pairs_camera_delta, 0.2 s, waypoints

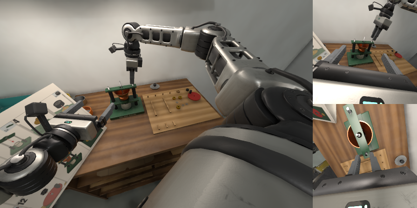R -125 -126 552, -16 72 67, -14 -69 71, 28. L -208 6 367, 10 -56 82, 99 7 -8, 106. Base. Head -44 44. Camera 500, 0 -72 -69

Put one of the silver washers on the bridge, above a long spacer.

R: position x=+71 y=-1 z=+14 rotation rx=-0.1 ry=+13.7 rz=+9.5 | L: position x=+0 y=+0 z=+0 | base forward=+0 left=+0 turn_left=+0.0
